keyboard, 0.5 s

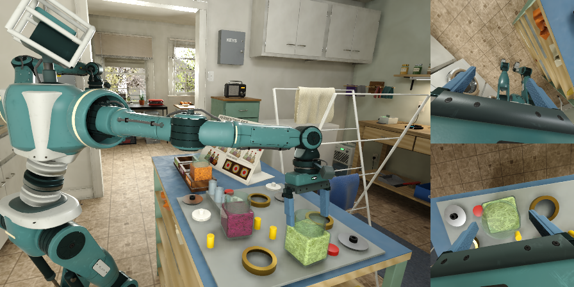R 258 343 581, 9 98 -18, -91 0 -42, 110. L -574 182 1215, 0 100 0, 88 0 -48, 110. Base. Camera 469, 1 25 97, 100 -3 0

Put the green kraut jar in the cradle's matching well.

R> d3 f43
